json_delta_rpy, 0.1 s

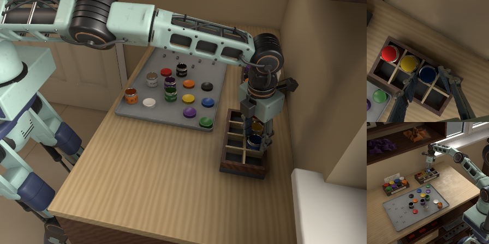R 768 -32 76, 14 11 -98, 64 -77 1, 56. Base. Camera 613 -589 637, -7 72 -69, 99 12 3

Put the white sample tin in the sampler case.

{"arm": {"position": {"x": -6.8, "y": 6.5, "z": 9.2}}}
